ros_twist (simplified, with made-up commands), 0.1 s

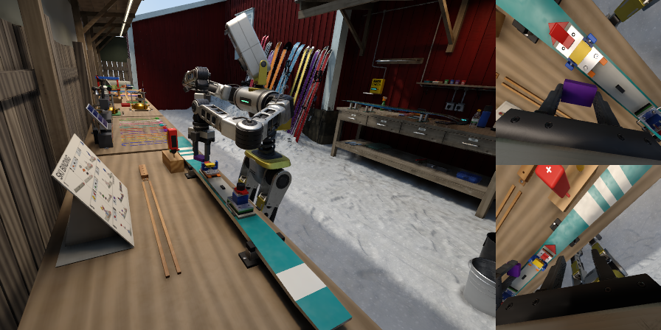R 284 -138 293, 0 0 -100, -52 -86 0, 49. L 366 112 172, 1 0 -100, -46 89 0, 55. Base. Camera 653 1053 515, -45 -82 -36, -89 46 6

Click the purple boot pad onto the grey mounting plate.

right_twist: {linear: {x: 0.000, y: 0.000, z: 0.000}, angular: {x: 0.00, y: 0.00, z: 0.00}}
right_gripper: {position: 0.049}
left_twist: {linear: {x: -0.141, y: 0.237, z: -0.060}, angular: {x: 0.00, y: -0.01, z: -0.88}}
left_gripper: {position: 0.045}
cmd_vel: {linear: {x: 0.000, y: 0.000}, angular: {z: 0.00}}
